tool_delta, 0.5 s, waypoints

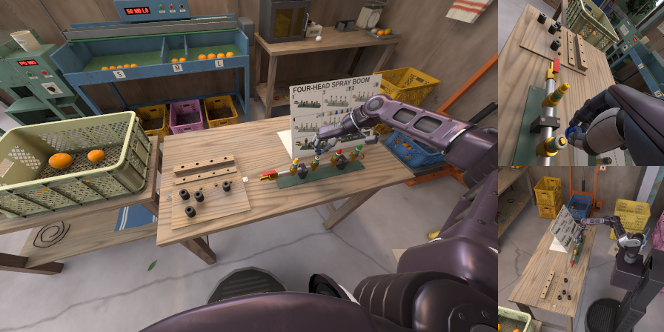R 255 435 409, 0 100 0, -96 0 28, 4, tips 13 31 104, 20 48 105, 5 48 105, -8 35 48, -18 35 43. Base. Head -9 52. Camera 572, 0 79 61, 100 0 0

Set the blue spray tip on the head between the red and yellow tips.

R499496508501500501496t501510496i499493498m500495498r500501499l500500500 B500500500
